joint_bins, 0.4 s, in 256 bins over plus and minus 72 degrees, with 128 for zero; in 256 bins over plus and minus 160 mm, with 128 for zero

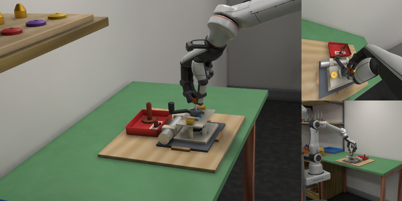R joints -6 -5 115 -44 51 40, 592 0 148, 0 1 -100, 87 -50 -1, 17, tips 21 44 177, 34 81 178, 9 84 177, -14 60 80, -31 60 73. Torso joints 324. Base. Camera -66 1254 659, 52 -78 -34, -84 -53 -6

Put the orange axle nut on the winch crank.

128 128 128 128 128 128 4 128 128 128 128 128 128 128 128 128 128 128 128 128 128 128 128 128 128 128
